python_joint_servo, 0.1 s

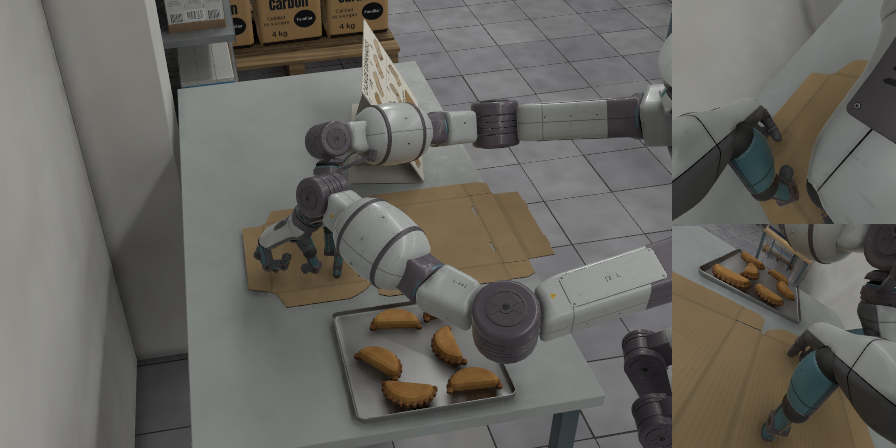R joints 109 19 -61 62 96 -82 -58, 881 6 17, 0 1 -100, -8 100 1, 85, tips 21 -15 151, 22 127 153, 8 54 93. L joints 112 25 -67 69 54 -75 35, 975 95 23, -10 1 -99, -99 10 10, 30, tips 24 -23 134, 24 -93 136, 8 -54 93. Torso joints 291. Base. Camera 626 1461 1195, 14 -79 -60, -99 -14 -5
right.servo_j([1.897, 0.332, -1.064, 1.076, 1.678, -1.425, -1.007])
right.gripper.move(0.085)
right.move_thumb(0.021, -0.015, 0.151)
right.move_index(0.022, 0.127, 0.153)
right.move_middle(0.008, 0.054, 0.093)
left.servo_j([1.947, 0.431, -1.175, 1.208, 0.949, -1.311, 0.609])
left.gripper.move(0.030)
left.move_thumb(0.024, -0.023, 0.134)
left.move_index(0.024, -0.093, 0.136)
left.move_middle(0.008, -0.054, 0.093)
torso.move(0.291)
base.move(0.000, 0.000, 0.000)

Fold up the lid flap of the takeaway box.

right.servo_j([1.877, 0.324, -1.069, 1.046, 1.671, -1.407, -1.033])
right.gripper.move(0.070)
right.move_thumb(0.017, -0.007, 0.152)
right.move_index(0.020, 0.111, 0.157)
left.servo_j([2.002, 0.383, -1.177, 1.070, 0.991, -1.296, 0.527])
left.gripper.move(0.031)
left.move_index(0.025, -0.093, 0.136)
torso.move(0.290)
